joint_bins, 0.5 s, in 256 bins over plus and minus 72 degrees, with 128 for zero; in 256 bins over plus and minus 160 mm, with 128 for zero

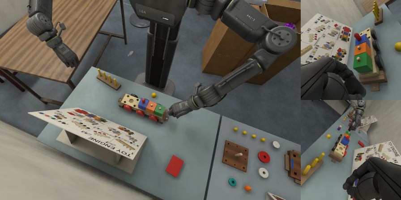R joints 74 74 -85 106 112 -56 -53, 452 -269 208, 0 0 -100, 26 97 0, 0, tips 9 40 101, 18 39 104, 6 37 57, -8 34 51, -18 33 46. L joints 84 71 -114 108 101 -29 -35, 450 261 117, 0 0 -100, -53 85 0, 25, tips 13 -20 104, 20 -58 106, 5 -58 106, -8 -35 48, -18 -34 44. Torso joints 797. Base. Camera 780 215 801, -44 -12 -89, -38 92 6

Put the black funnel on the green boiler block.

128 128 128 128 128 128 128 0 128 128 128 128 128 128 128 128 128 128 128 128 128 128 128 132 118 128 144 71 122 208 33 128 128 128 128 128 128 128 128 128 128 128 128 128 127 127 128 128 128 128
